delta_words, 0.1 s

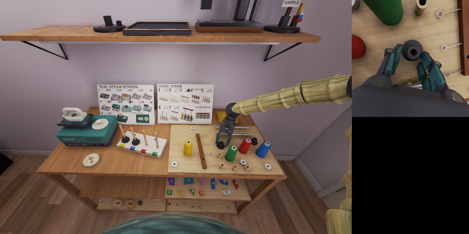R 306 709 564, -11 97 -22, -88 1 47, 48. Base. Camera 743, 0 66 75, 100 0 0

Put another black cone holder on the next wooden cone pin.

R right 0 close 26 B500500500
